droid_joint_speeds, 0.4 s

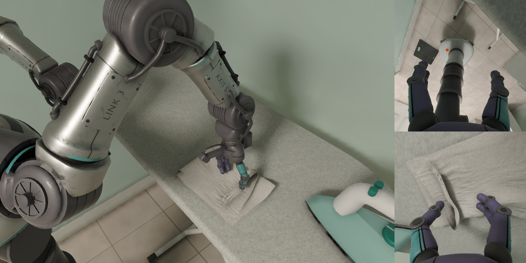R joints 148 20 -29 114 -8 -29 -79, 253 -361 910, -5 -5 -100, 62 78 -7, 45, tips 0 -28 96, 8 28 97, -8 28 97. L joints 117 3 69 114 109 63 11, 224 -30 927, 0 0 -100, 0 -100 0, 83, tips 0 50 96, 8 -49 97, -8 -49 97. Torso joints 309. Camera -152 -463 1404, 69 30 -66, 35 -94 -6

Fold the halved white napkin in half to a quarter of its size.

[-0.31, -0.11, -0.07, -0.41, 0.03, -0.26, 0.09, 0.46, 0.000, 0.000, 0.000, 0.000, 0.000, 0.000, 0.000, 0.000, 0.000, 0.00, 0.00, 0.00, 0.00, 0.00, 0.00, 0.00, 0.00, 0.000, 0.000, 0.000, 0.000, 0.000, 0.000, 0.000, 0.000, 0.000, -0.001]
